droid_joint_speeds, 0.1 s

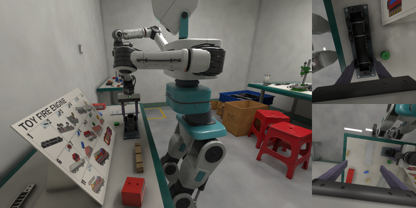R joints -17 132 23 104 -51 81 -154, 405 -350 287, 0 0 -100, 0 100 0, 128. L joints 93 -10 -110 84 -85 70 4, 355 -117 29, 0 0 -100, 100 1 0, 66. Torso joints 356. Base. Camera 339 745 395, -16 -94 -30, -98 17 -1

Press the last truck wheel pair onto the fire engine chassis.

[0.00, 0.00, 0.00, 0.00, 0.00, 0.00, 0.00, 0.31, 0.00, 0.00, 0.00, 0.00, 0.00, 0.00, 0.00, 0.30, 0.000, 0.000, 0.000, 0.00]
